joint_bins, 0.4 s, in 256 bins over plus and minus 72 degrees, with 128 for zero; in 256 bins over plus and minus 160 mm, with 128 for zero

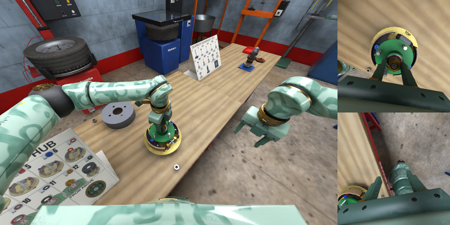R joints 97 74 -99 134 -126 102 74, 337 -302 188, -1 0 -100, -72 -69 0, 68. L joints 83 18 -90 100 -136 107 112, 424 33 142, 0 0 -100, 90 -43 0, 40. Torso joints 369. Base. Head 0 50. Camera 132 0 582, 64 0 -77, 0 -100 0

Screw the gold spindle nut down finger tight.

128 128 128 128 128 128 128 157 128 128 128 129 128 128 130 0 128 128 128 128 128 128
